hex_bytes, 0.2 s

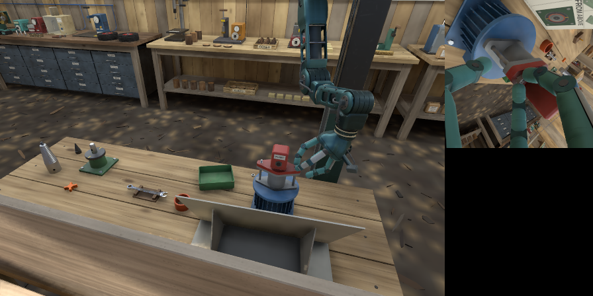R 243 487 614, -69 72 5, -72 -69 5, 33, tips 0 -46 152, 13 7 154, -12 7 153. Base. Camera 692, -1 56 83, 100 1 0

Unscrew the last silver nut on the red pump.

7D580C8017F2A8F562E13800800800800800800800800800800800800
